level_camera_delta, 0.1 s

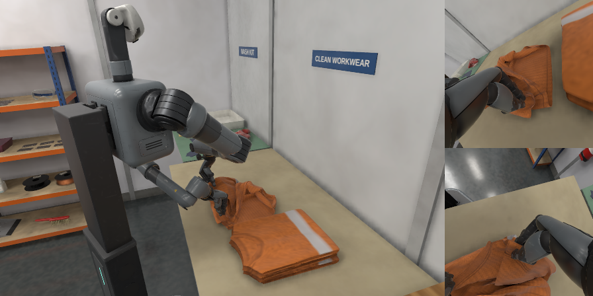R -95 685 1197, 36 87 -34, -61 50 62, 3, tips 16 32 125, 24 51 125, 6 52 126, -13 49 122. L -45 728 1020, 5 100 5, -59 7 -80, 0, tips 16 -39 124, 24 -50 125, 6 -51 125, -13 -51 121. Base. Camera 791, -2 38 92, 100 6 0

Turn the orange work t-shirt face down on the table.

R502495501502501501497t503524492i499488495m500492496r500498499 L500496500500501500500t501496499i500499500r500500500 B500500500
